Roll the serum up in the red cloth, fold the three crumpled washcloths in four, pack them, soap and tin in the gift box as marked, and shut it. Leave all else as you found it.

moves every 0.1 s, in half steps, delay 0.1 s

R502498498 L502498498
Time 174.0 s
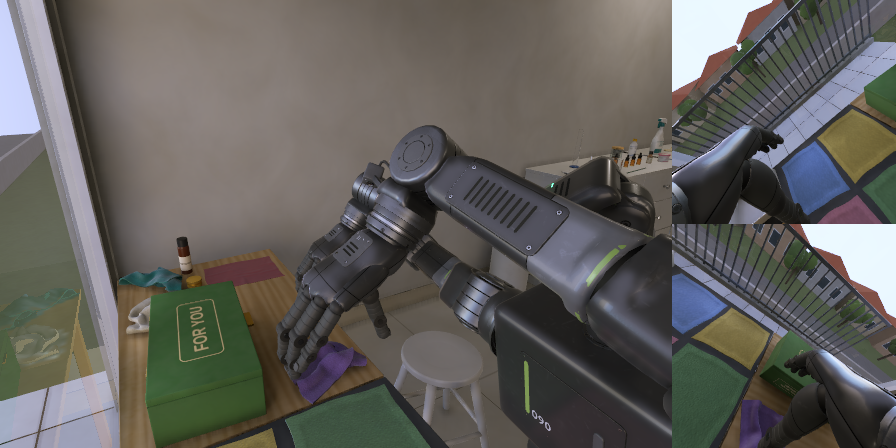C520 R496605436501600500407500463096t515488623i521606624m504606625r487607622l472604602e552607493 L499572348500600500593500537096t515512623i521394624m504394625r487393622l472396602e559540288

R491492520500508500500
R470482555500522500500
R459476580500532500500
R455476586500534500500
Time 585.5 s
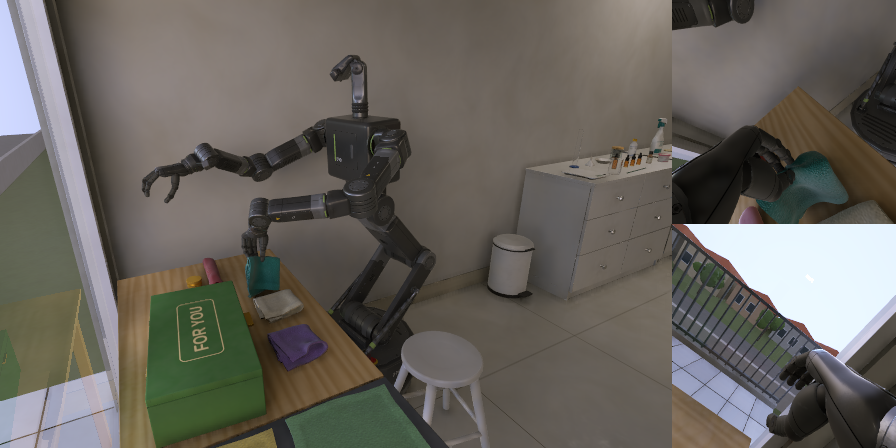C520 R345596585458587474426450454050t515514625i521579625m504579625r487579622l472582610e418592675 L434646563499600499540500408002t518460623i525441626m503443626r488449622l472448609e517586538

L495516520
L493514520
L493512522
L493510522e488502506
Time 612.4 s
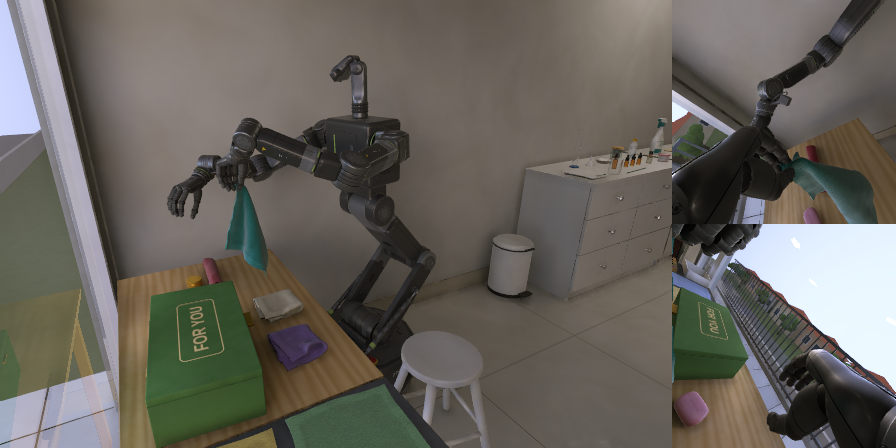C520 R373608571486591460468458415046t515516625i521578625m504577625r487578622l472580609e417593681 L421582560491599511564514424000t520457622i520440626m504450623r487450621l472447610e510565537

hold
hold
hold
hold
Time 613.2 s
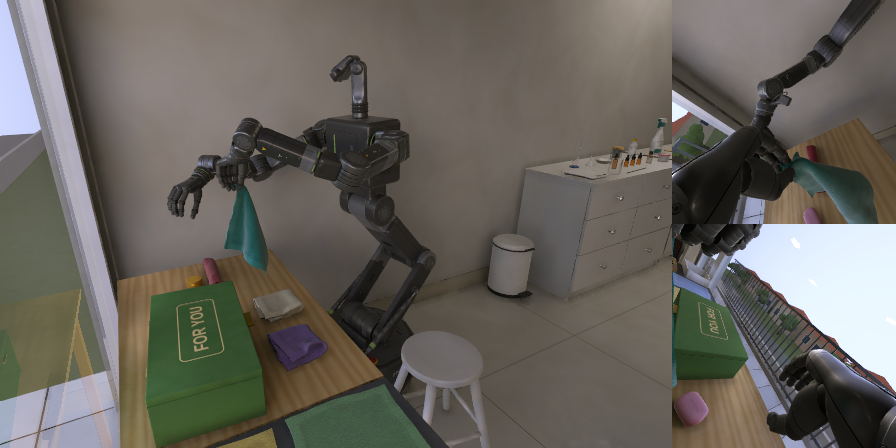C520 R373608571486591460468458415046t515516625i521578625m504577625r487578622l472580609e417593681 L421582560491599510564514424000t520457622i520440626m504450623r487450621l472447610e510565537

hold
hold
hold
hold
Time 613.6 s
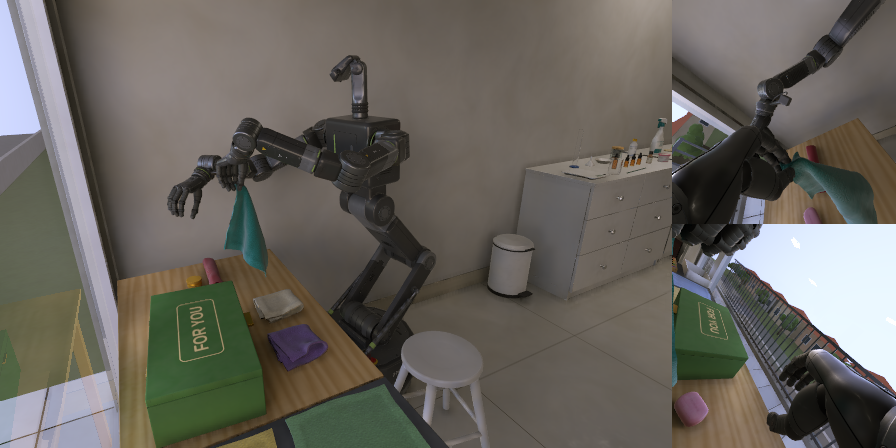C520 R373608571486591460468458415046t515516625i521578625m504577625r487578622l472580609e417593681 L421582560491599510564514424000t520457622i520440626m504450623r487450621l472447610e510565537

hold
hold
hold
hold
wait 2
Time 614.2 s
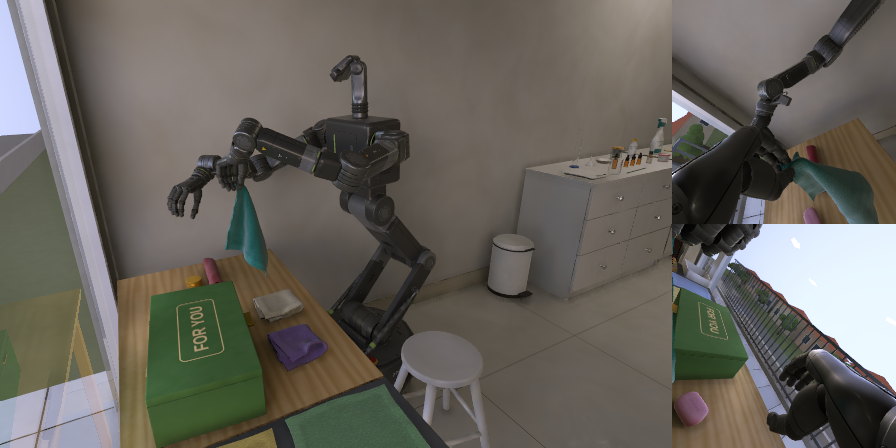C520 R373608571486591460468458415046t515516625i521578625m504577625r487578622l472580609e417593681 L421582560491599510564514424000t520457622i520440626m504450623r487450621l472447610e510565537

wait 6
L504498500490504512500
L506498498481508523500e525500485
L510498494477510527500
L510496496479510527500
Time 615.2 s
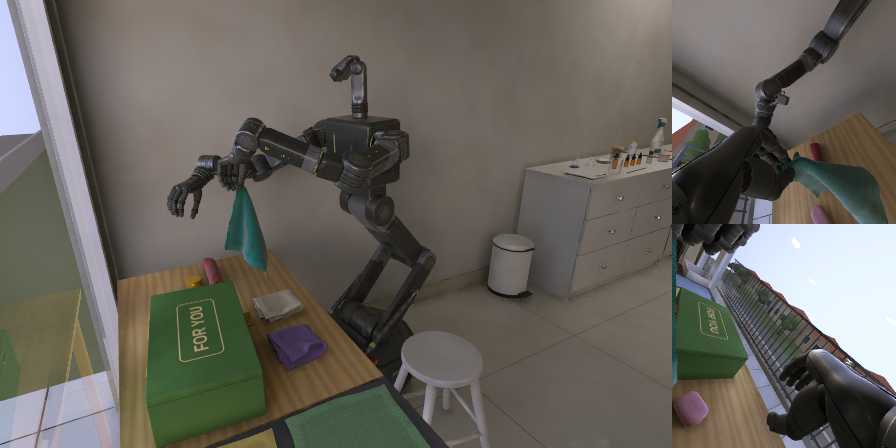C520 R373608571486591460468458415046t515516625i521578625m504577625r487578622l472580609e417593681 L421582559481598502559513421000t520456622i520440626m504450623r487450621l472447610e515565534

L508500496479508529500
L506500496479508529500
L508500496477510527500
L508500496477510527500
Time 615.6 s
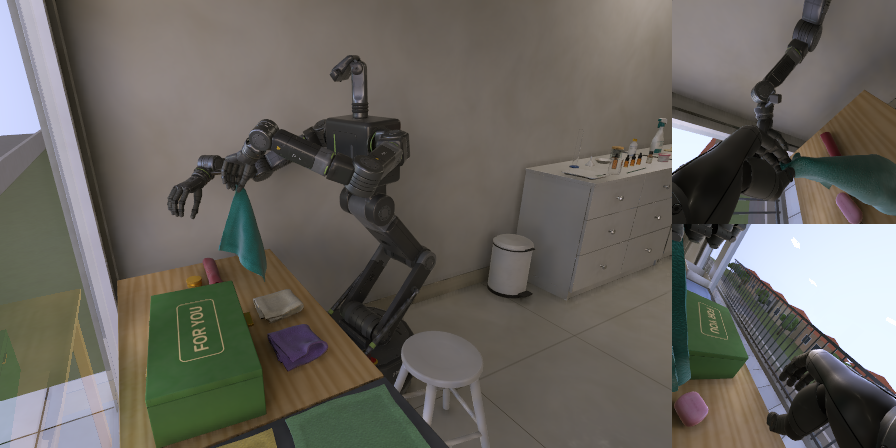C520 R373608571486591460468458415046t515516625i521578625m504577625r487578622l472580609e417593681 L422582557461591489551512415000t520456622i520440626m504450623r487450621l472447610e522569531

L508500496479508527500
L508500496479508527500
L506500496477510527500
L506502496477510527500
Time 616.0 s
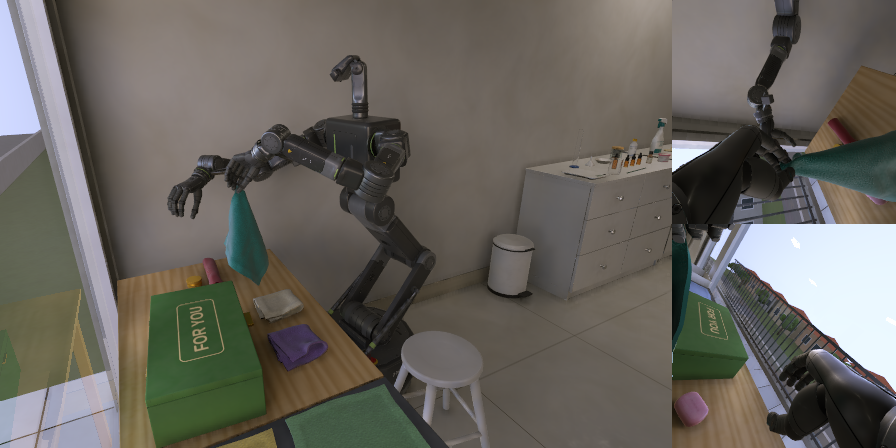C520 R373608571486591460468458415046t515516625i521578625m504577625r487578622l472580609e417593681 L422582555443579478544506410000t520456622i520440626m504450623r487450621l472447610e529573529

L506502496479508527500
L506502496481508527500
L504500498487506517500
hold
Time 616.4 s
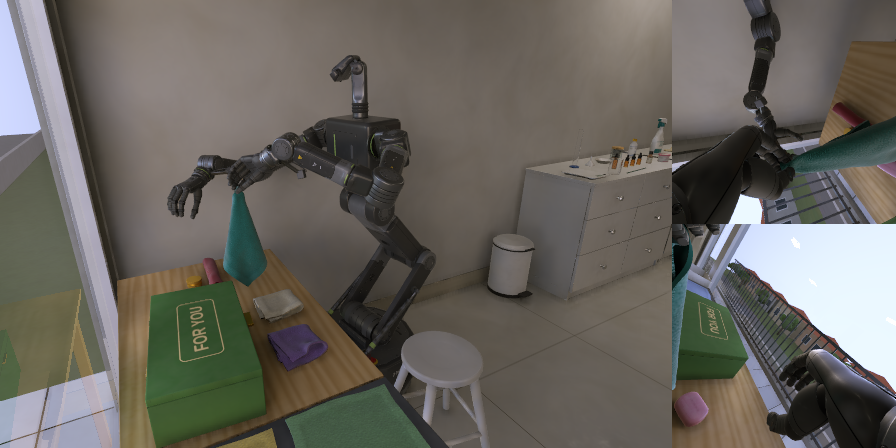C520 R373608571486591460468458415046t515516625i521578625m504577625r487578622l472580609e417593681 L423582553427562471537500407000t520456622i520440626m504450623r487450621l472447610e535577528

hold
L502498504500500500500
hold
hold
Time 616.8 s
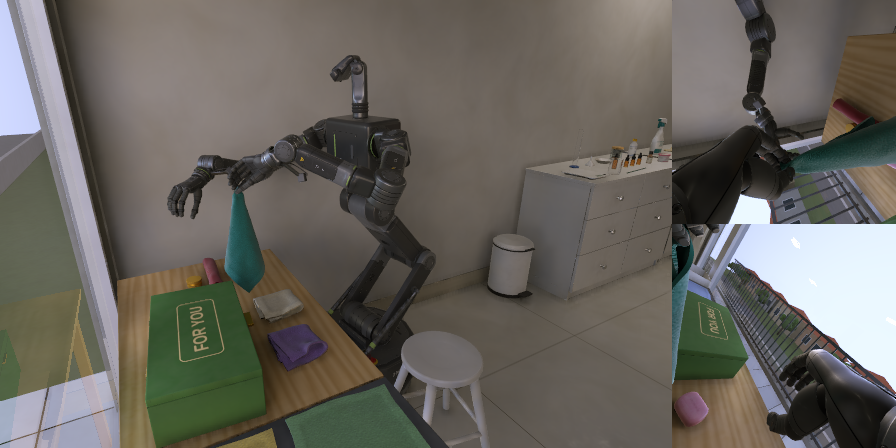C520 R373608571486591460468458415046t515516625i521578625m504577625r487578622l472580609e417593681 L423582553427562471537500407000t520456622i520440626m504450623r487450621l472447610e535577528

hold
hold
hold
hold
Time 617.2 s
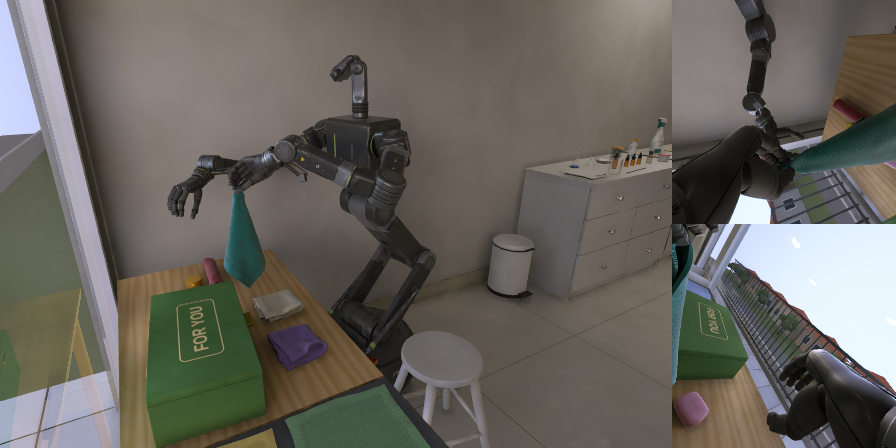C520 R373608571486591460468458415046t515516625i521578625m504577625r487578622l472580609e417593681 L423582553427562471537500407000t520456622i520440626m504450623r487450621l472447610e535577528

hold
hold
hold
hold
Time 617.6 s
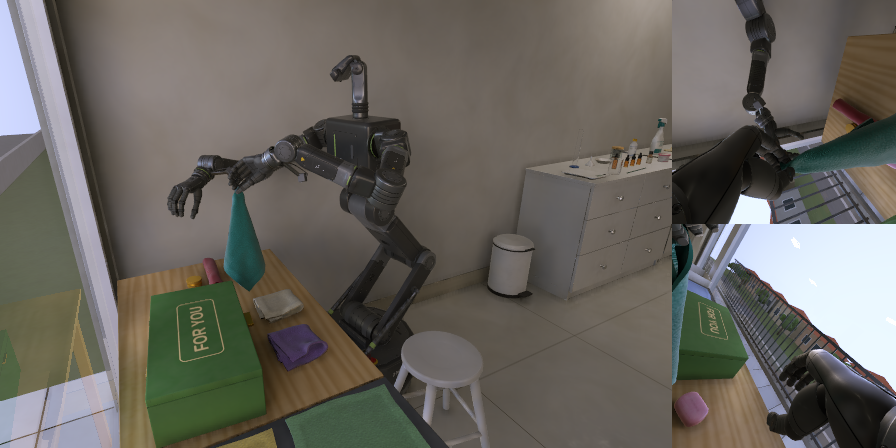C520 R373608571486591460468458415046t515516625i521578625m504577625r487578622l472580609e417593681 L423582553427562471537500407000t520456622i520440626m504450623r487450621l472447610e535577528

hold
hold
hold
hold
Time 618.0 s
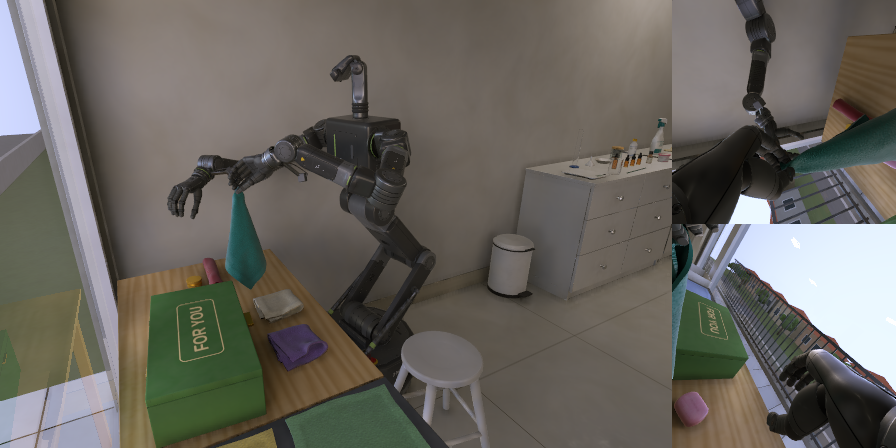C520 R373608571486591460468458415046t515516625i521578625m504577625r487578622l472580609e417593681 L423582553427562471537500407000t520456622i520440626m504450623r487450621l472447610e535577528

hold
hold
hold
hold
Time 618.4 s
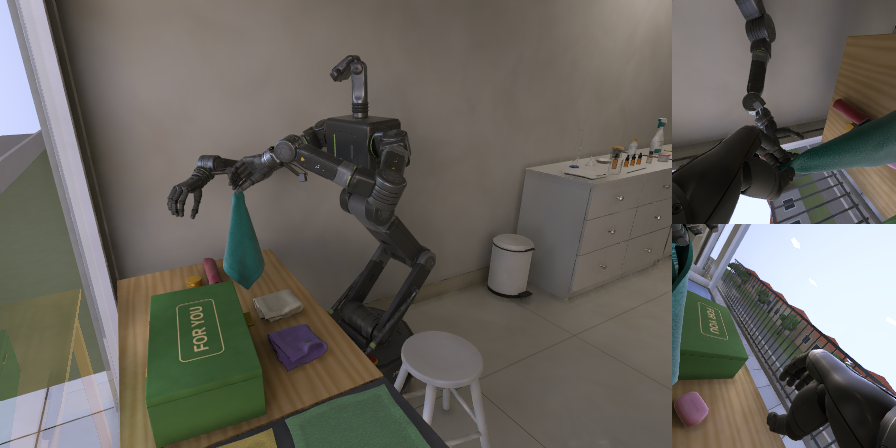C520 R373608571486591460468458415046t515516625i521578625m504577625r487578622l472580609e417593681 L423582553427562471537500407000t520456622i520440626m504450623r487450621l472447610e535577528

hold
hold
hold
hold
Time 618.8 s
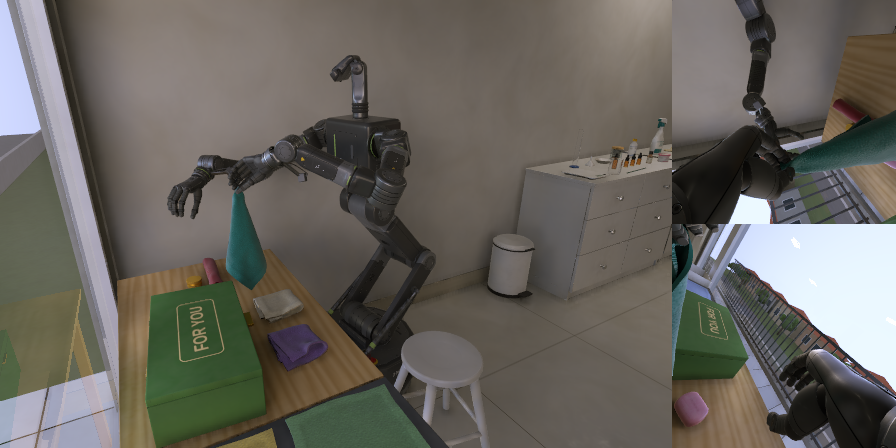C520 R373608571486591460468458415046t515516625i521578625m504577625r487578622l472580609e417593681 L423582553427562471537500407000t520456622i520440626m504450623r487450621l472447610e535577528

hold
hold
hold
hold
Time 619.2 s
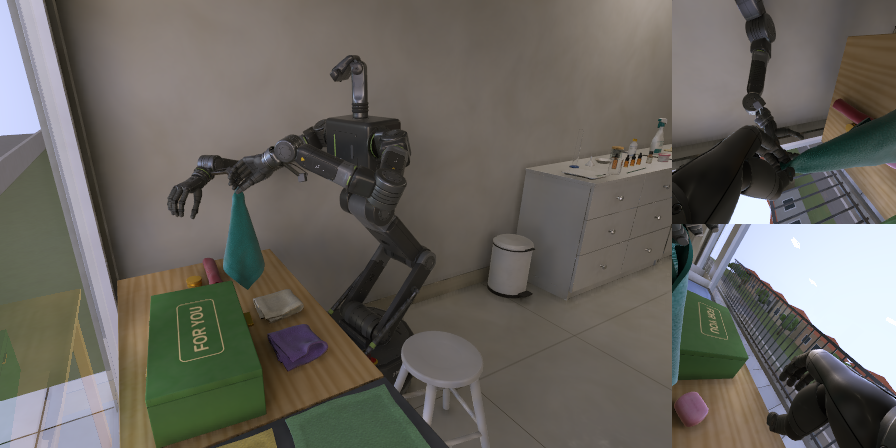C520 R373608571486591460468458415046t515516625i521578625m504577625r487578622l472580609e417593681 L423582553427562471537500407000t520456622i520440626m504450623r487450621l472447610e535577528

hold
hold
hold
hold
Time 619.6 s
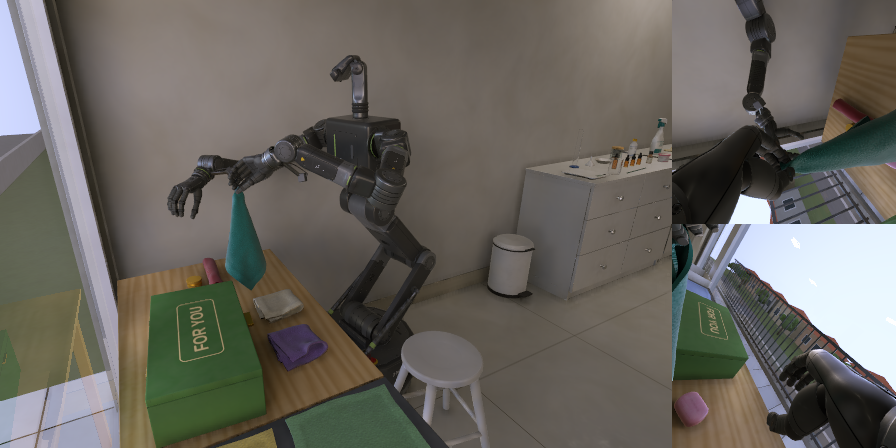C520 R373608571486591460468458415046t515516625i521578625m504577625r487578622l472580609e417593681 L423582553427562471537500407000t520456622i520440626m504450623r487450621l472447610e535577528

hold
hold
hold
hold
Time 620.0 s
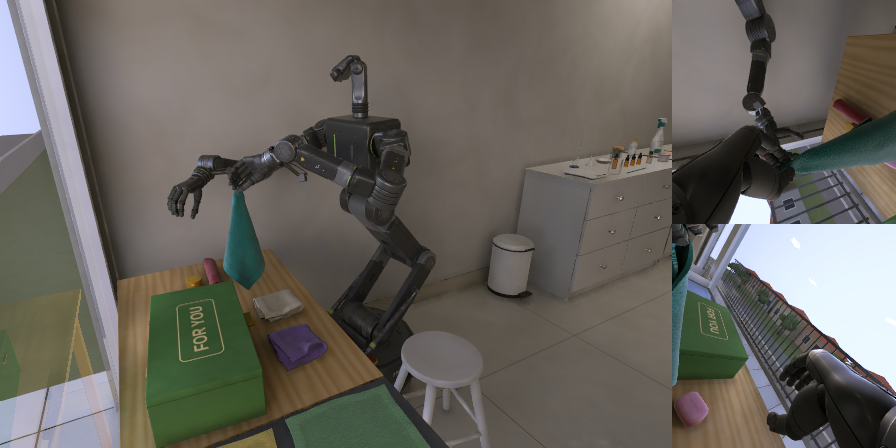C520 R373608571486591460468458415046t515516625i521578625m504577625r487578622l472580609e417593681 L423582553427562471537500407000t520456622i520440626m504450623r487450621l472447610e535577528

hold
hold
hold
hold
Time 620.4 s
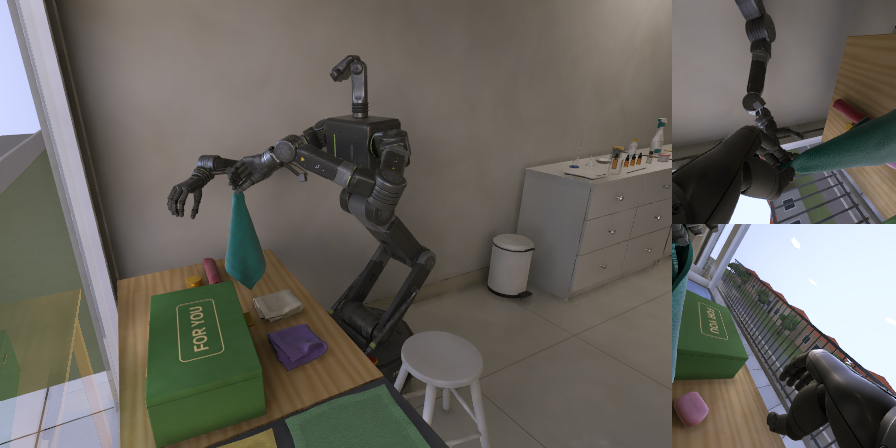C520 R373608571486591460468458415046t515516625i521578625m504577625r487578622l472580609e417593681 L423582553427562471537500407000t520456622i520440626m504450623r487450621l472447610e535577528

hold
hold
hold
hold
